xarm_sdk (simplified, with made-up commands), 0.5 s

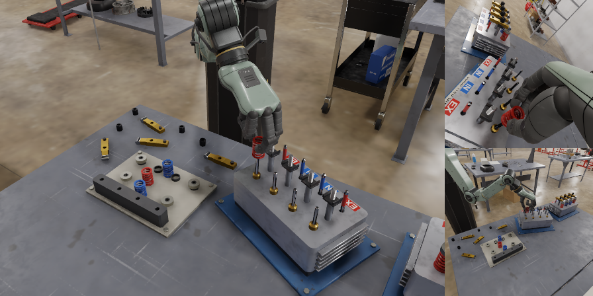R 527 389 210, 2 3 -100, 50 87 3, 19, tips 20 38 149, 31 76 150, 8 75 150, -13 51 67. Base. Camera 1146 661 703, -69 -40 -61, -50 87 -1
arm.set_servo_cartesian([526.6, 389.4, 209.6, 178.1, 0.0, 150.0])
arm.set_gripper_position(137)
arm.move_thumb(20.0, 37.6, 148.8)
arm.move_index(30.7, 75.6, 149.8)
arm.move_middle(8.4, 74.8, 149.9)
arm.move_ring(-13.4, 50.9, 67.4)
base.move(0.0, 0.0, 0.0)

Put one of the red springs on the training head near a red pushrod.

arm.set_servo_cartesian([526.5, 388.3, 196.7, 178.0, 0.0, 150.1])
arm.set_gripper_position(29)
arm.move_thumb(21.5, 50.4, 145.5)
arm.move_index(29.7, 69.2, 148.0)
arm.move_middle(8.1, 69.0, 147.8)
arm.move_ring(-13.4, 50.9, 67.3)
